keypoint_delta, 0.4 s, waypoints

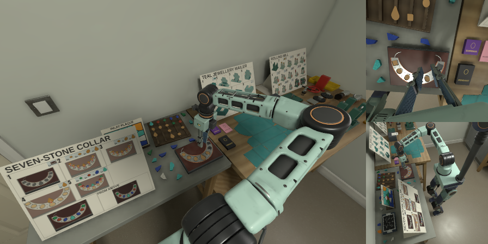R 101 626 525, 1 100 0, 66 0 75, 26. Base. Head -29 43. Camera 1557, 0 68 73, 100 0 0

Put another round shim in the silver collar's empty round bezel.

R411505633489500516510500487 B500500500
